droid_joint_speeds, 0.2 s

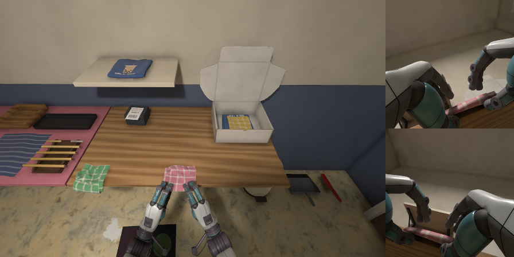R joints 5 8 -22 84 -5 54 8, 538 21 784, 87 49 -5, 5 2 100, 34, tips 21 29 153, 30 84 155, 6 84 154. L joints 1 13 -15 86 2 56 7, 539 108 782, 93 -37 -6, -5 3 -100, 38, tips 22 -28 153, 30 -86 154, 6 -87 154. Torso joints 524. Base. Head 0 43. Camera 165 0 1504, 73 0 -68, 0 -100 0

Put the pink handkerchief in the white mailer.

[0.00, 0.00, 0.00, 0.02, 0.00, -0.02, 0.00, 0.78, 0.000, 0.012, 0.000, 0.000, -0.015, 0.000, 0.000, -0.016, 0.000, -0.01, 0.00, 0.00, 0.02, 0.00, -0.02, 0.00, 0.73, 0.000, -0.009, 0.000, 0.000, 0.012, 0.000, 0.000, 0.013, 0.000, 0.000, 0.000, 0.000, 0.00, 0.00, 0.00]
